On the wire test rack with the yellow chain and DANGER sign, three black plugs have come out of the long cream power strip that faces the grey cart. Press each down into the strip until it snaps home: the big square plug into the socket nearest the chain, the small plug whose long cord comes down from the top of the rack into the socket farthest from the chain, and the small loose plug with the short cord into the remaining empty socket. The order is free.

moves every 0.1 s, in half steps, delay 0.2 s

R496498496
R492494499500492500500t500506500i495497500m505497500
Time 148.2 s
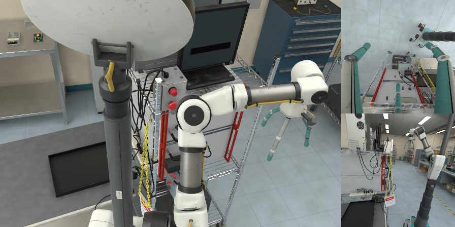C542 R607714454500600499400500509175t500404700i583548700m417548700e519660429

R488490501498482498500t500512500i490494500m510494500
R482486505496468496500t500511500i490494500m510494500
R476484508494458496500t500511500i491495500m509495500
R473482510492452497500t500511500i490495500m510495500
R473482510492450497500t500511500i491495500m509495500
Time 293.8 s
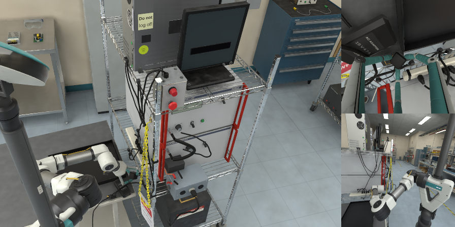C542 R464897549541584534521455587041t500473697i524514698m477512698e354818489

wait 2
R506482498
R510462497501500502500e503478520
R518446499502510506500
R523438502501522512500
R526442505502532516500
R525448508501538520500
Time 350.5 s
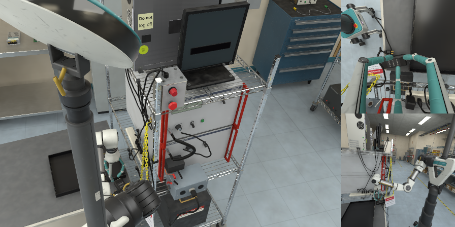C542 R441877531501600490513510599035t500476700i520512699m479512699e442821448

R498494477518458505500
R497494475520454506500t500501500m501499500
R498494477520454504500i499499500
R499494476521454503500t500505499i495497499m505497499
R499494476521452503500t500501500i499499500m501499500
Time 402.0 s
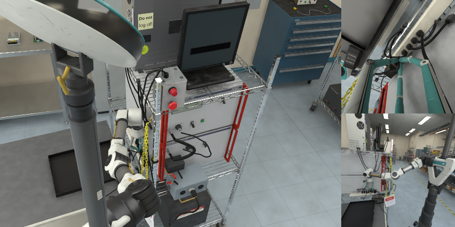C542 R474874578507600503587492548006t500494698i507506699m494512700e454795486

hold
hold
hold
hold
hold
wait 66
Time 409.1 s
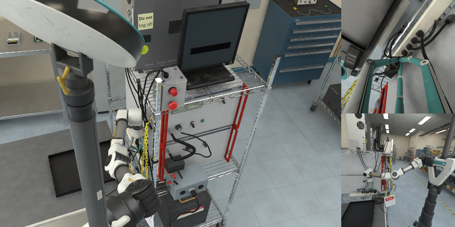C542 R474874578507600503587492548006t500494699i507506699m494512700e454795486

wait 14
R497500493499502503500
R503502492501506502500
R507504492500512500500
R510508493502516499500
R513510494502516499500
R513514496502516499500
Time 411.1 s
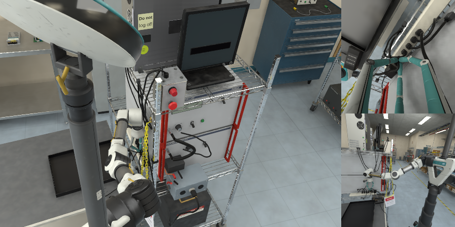C542 R474874578507600503589492545006t500493699i508504699m494511699e454795485

R512516497501510497500
R513520498501506497500m499494500
R513524498t500504499i495500499m501492499
R513526498501502497500t500506499i492498498m504491498
R510526497501502497500t500509498i490497497m506490497
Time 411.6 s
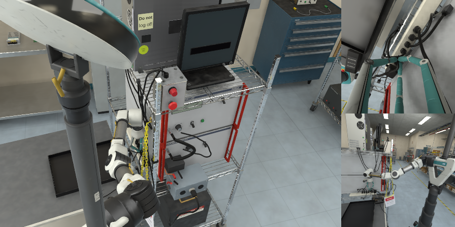C542 R475874578508600504592491538006t500490699i508502699m495510699e455794486

R510526497t500512497i487496496m509488496
Rm508489496
Rt500511497i488497496
Ri489497496m507489496
Rt500510498m506490497
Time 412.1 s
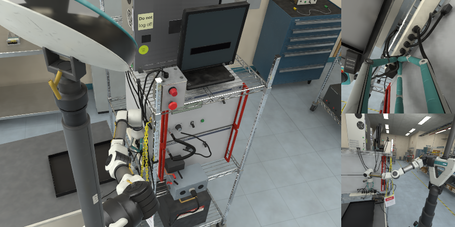C542 R475875579509599505592490537006t500490699i507500699m496509698e456794487

Rt500511497m507489496
Rt500512497i487497496m508489496
hold
Rm509488496
hold
hold
hold
Ri488497496m508489496
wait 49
R507516497
R505506496
R503500496
R502494499t500511497i489497496m507489496
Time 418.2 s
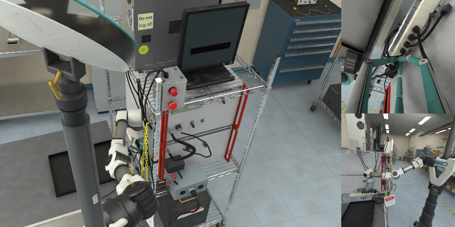C542 R475874578509599505592490537006t500490699i507500699m496509698e456794487

R504492498t500510498i490498497m506490497
R506492499t500509498i491499497m505491498
R506496499t500508498i492499498m503491498
R509498500t500506498i494500498m501492498
Rt500505499i495501499m500493499
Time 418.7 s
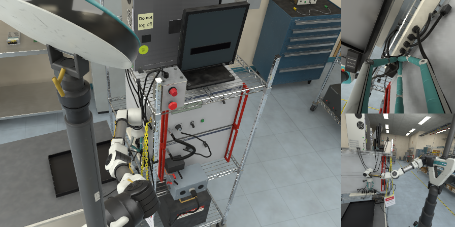C542 R476874579510599503592490537006t500490700i507500699m496509699e455794487

Rt500505499i496502499m499494500
Rt500505499i497502499
Rt500504499i497503499m498495500
Ri498503500
hold
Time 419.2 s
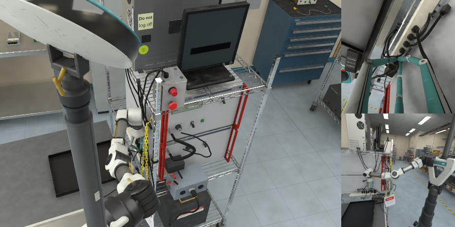C542 R476873579510599503592490538006t500489700i507500699m496509699e455794487

hold
hold
Rm497495500
Rt500504499i498503500
hold
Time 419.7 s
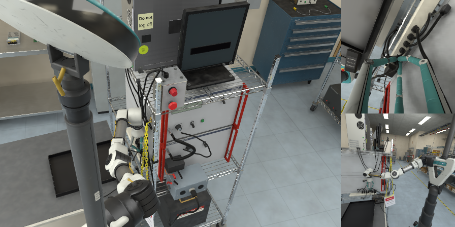C542 R476873579510599503592490538006t500489700i508500699m496508699e455794487

Rm498496500
hold
hold
hold
hold
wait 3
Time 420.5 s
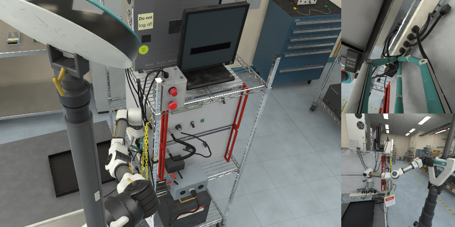C542 R476873579510599503592490538007t500489700i508500699m495508699e455794487

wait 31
R501500497501500502500
R498500496502500504500
Rt500502499i500504500m497496500
Rt500500499i502505500m496497500
R500500496501502502500t500498500i503505500m495497500
Rm495497500
Ri501505501m495497501
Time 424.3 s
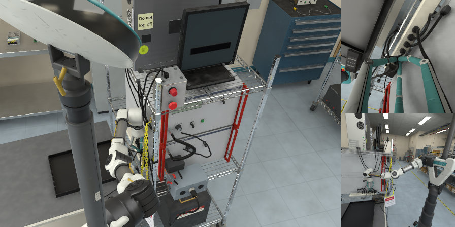C542 R476874579509600503592491538008t500489699i509502699m494509699e455794486

Rt500496501i502506501m494498501
R501498497t500495501i502506500m494498501
Rt500494501i502506500m495498500
Rt500494501
Rt500493501
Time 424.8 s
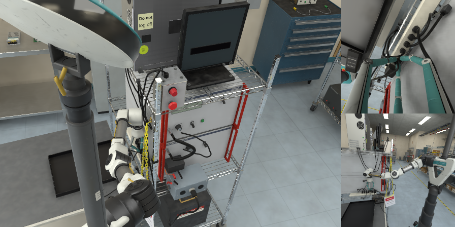C542 R476874579509600503592491538014t500489699i513506699m488507700e455794486

Rt500493502
hold
Rt500495501i498502499m500501500
Rt500502499i492497497m507497498
Rt500507498i487493496m513494496
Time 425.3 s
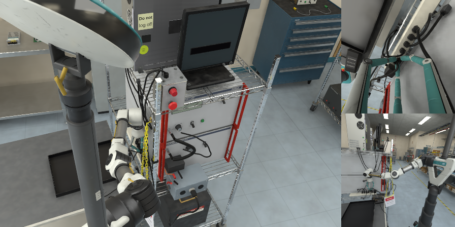C542 R476874579509600503592491538016t500488698i514507699m486506699e455794486

Rt500507498i489494496m513493495
Rt500503500i496499499m507496498
Rm507496498
hold
Rt500502500i497500500m506496499
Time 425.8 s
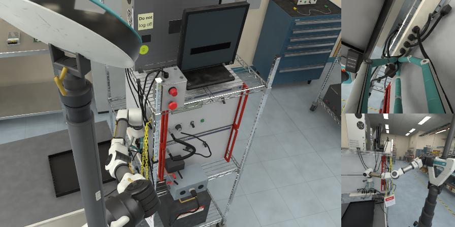C542 R475874579508600503592491538007t500490698i507503697m490507698e455794486

Rt500501500i499501500m504497499
hold
Ri499501500m503497499
Rt500500501i500501500m503498499
Ri500502501m502498500
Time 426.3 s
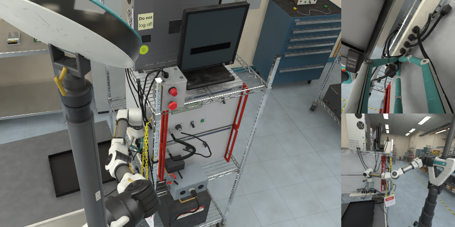C542 R475874579508600503592491538008t500490698i508503698m489507699e455794486

Rt500499501
hold
Rt500499500
hold
hold
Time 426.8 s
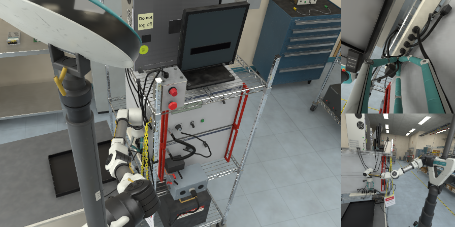C542 R475874579508600503592491538009t500490699i509503699m489507700e455794487

hold
hold
hold
Ri500502500
hold
hold
hold
hold
hold
hold
hold
hold
hold
hold
hold
R501498497
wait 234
R501498497503502496500
R502498499505502493500
R504498498506500490500
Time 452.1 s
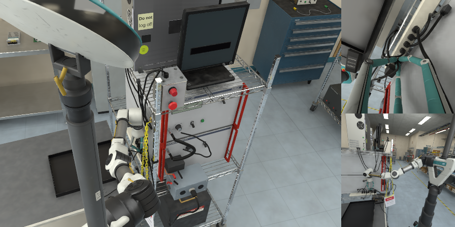C542 R476874579509600503592491538009t500490699i509503699m489507700e455794486

R504498500507500488500
R507498501507502488500
R507498501506502486500t500501500
R505500502506502490500
hold
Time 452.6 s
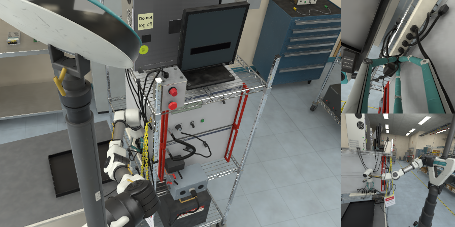C542 R476873579515599506591483537011t500487699i509504699m489506700e454796485

hold
R507502501
hold
hold
hold
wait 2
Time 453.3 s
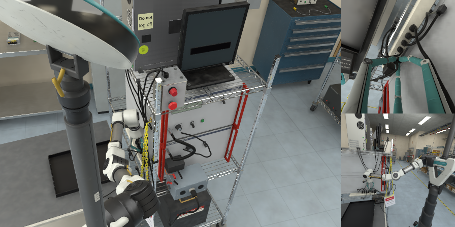C542 R476873579518598508591480537011t500487699i509504699m489505700e453797484

hold
hold
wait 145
R504496498503500496500
R501492497
R499488498502500495500
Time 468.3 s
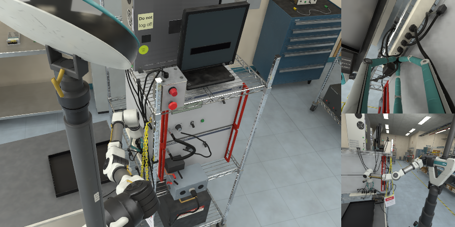C542 R476873579518598508591480537011t500486699i509504699m489505700e453797484

R499486498502502495500
R501484497504502494500
R502482495
R504480494504500494500
R505480496504500494500
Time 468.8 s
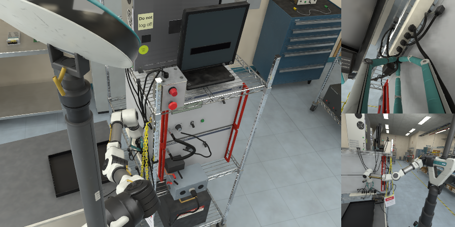C542 R476872580521597508590478537010t500488699i509504699m489506700e452797483

R503484496
hold
hold
R501492497
hold
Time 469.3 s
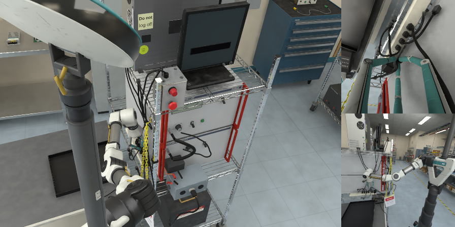C542 R477870579524597510589474536010t500488699i509504699m489506700e451798481

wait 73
R500496496
Rt500501500i501502501m501500500
R498498496t500498500i504503501m499501500
Rt500496500i505504501m497502500
Ri505504500m497502499
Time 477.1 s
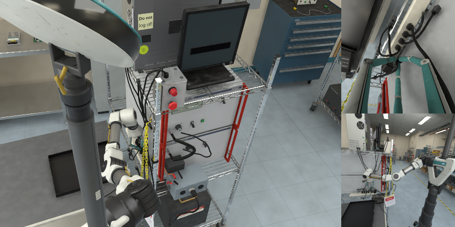C542 R477870579524597510589474536011t500487700i509504699m489506700e451798481

R500496496t500498500i504504500
Rm499501500
Ri502503500
Rt500498500i502503500
hold
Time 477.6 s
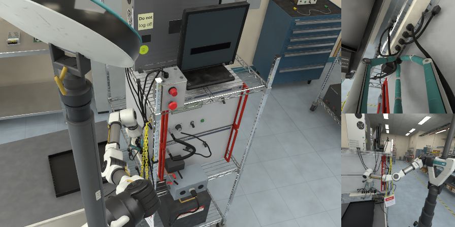C542 R477870580524596510589474536020t500484699i515507700m486508699e451798481

Ri501503500
hold
Ri500503500
hold
hold
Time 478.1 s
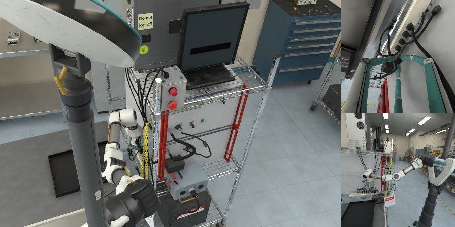C542 R477870579524596510589474536021t500483699i515508699m486508700e451798481

R500494491503492496500t500498501
R499492489504484494500
R499492485502478490500
R498492483502474490500
R498494481501472488500i500502500
R498494483503474488500i500501500
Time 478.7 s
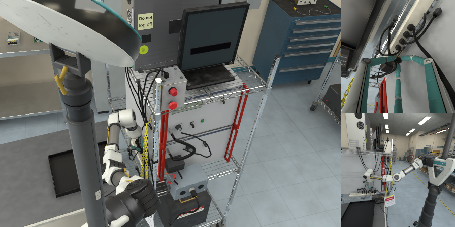C542 R477869579526596512586471542022t500482700i515509699m485509700e450801479

R498496487503480492500t500501500
R498496492i500500501
Ri500499501
Rt500504499i498498500m503498500
Rt500506500i495496500m504497500
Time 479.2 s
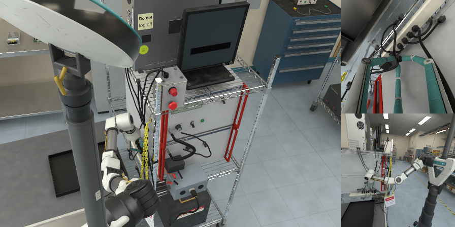C542 R477869577530594517577465554023t500483700i515510700m485509700e448806474

Rt500506500i495496500m505497500
Rt500505500i495496500m505497500
R500496496t500506500i495496500m505497500
Rt500506500i494497500m505497500
Rt500508499i494496499m505497500
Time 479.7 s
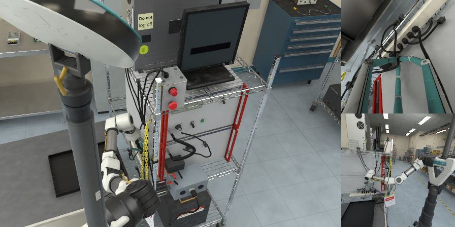C542 R477869577530594518576465554009t500489700i509506700m491505700e448806473

Rt500509498i496498498m506497499
Rt500505498m506497499
Rm507496499
Rt500509497i492494497m507496497
Rt500511496i490494496m508495496
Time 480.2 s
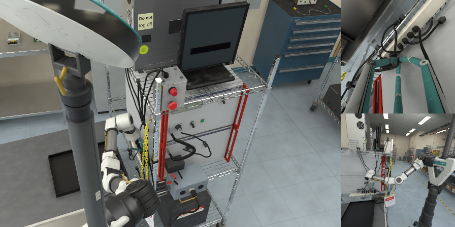C542 R477869577530594518577465554004t500491701i509506701m495503701e448806473

hold
hold
hold
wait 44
R502498499504500505500
R505500502511502508500
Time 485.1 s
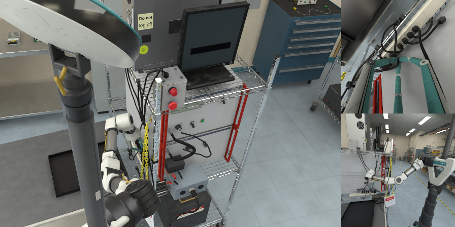C542 R477869577530594518577465554004t500492701i508505701m495503700e448806473

R507502501513502514500
R510504502517502516500
R509504500515500517500
R507506501515500517500t500511496i490493496m509495496
R506506499513502518500t500512496i488493495m510494495
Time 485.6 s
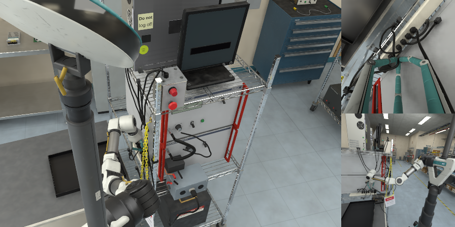C542 R478870578524594524579467551004t500491701i508505701m495503700e448808471

R505508497513502518500i488492495m511494495e499506494
R505508497512502521500
R505510497510502520500
R504510500508502516500
hold
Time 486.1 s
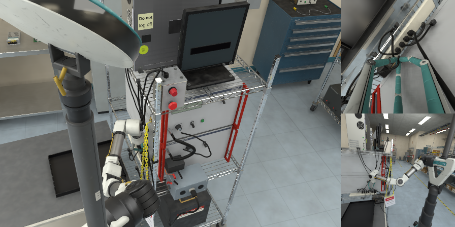C542 R478872579512594531583473549004t500492701i508506700m495503700e447811468

hold
R500506500
hold
hold
Ri488492495m510493495
Rt500507497i492495497m505496497
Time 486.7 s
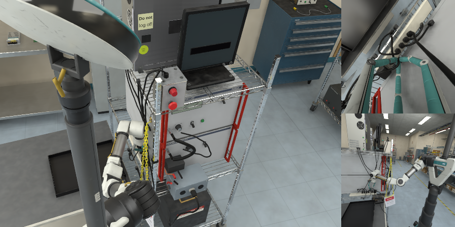C542 R478872579507594534585477547004t500492701i508506700m495503700e447811468

Rt500497498i501500498m496501498
Rt500491499i506503499m490505499
Rt500490500i507503500m489506500
Rt500490501i506503501
Rt500490502
Rt500490502i501500500
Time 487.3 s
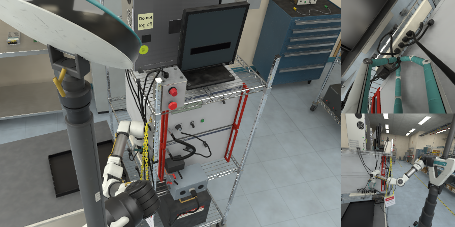C542 R479873579507594534585476547016t500488698i513508699m487508699e448811468

Rt500490503
Rt500490503m500499500
Rt500489503
Rt500489503
Rt500488503
Rt500488504
Rt500488504
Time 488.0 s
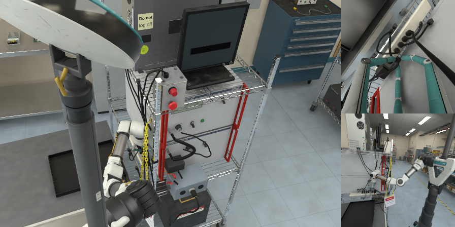C542 R479872579508594534585476547022t500485698i516509700m484509699e448811467

R492502497t500486503i501501500m499501500
R492496497500502496500t500485503
R495488498500504491500t500484503i502501500m498502500
R492484497500504487500t500484503i502501500m498502500
R489482496499506485500t500484502i502501500m498501500
R486482498498506483500t500484501i503502500m497502500
